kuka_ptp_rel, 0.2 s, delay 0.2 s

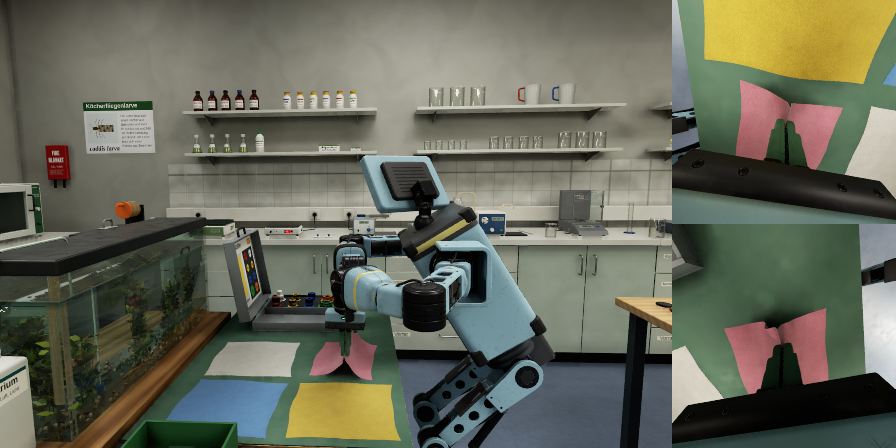R joints 122 -9 -92 91 90 -88 13, 380 138 67, 0 1 -100, -100 6 0, 2. L joints 121 73 -91 131 88 -89 -36, 395 320 66, 1 0 -100, 100 -5 1, 2. Torso joints 330. Base. Camera 313 1511 579, 9 -99 -12, -100 -9 -1

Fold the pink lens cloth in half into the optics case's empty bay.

R: PTP_REL {A1 2.10, A2 0.35, A3 1.87, A4 -0.42, A5 2.00, A6 -1.72, A7 -1.99}
R: GRIP(2.1)
L: PTP_REL {A1 2.16, A2 -0.62, A3 2.16, A4 -0.17, A5 3.21, A6 -2.77, A7 2.05}
L: GRIP(0.7)
SET_torso({t1 -1.6})
